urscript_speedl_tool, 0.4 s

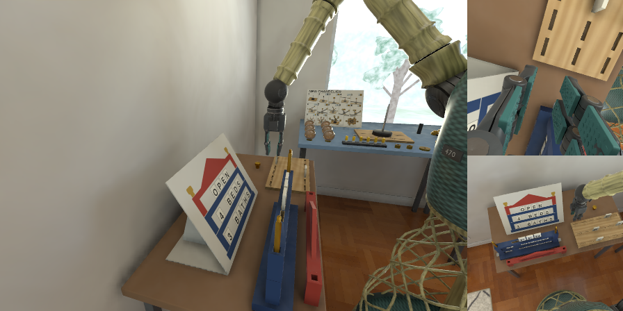R 158 335 852, 1 100 0, 96 -1 -28, 30. Camera 515, -1 39 92, 100 2 0

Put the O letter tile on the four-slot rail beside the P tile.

speedl(in_tool([0.219, -0.002, 0.086, -0.01, 0.00, 0.00]), a=5)
rq_move(186)
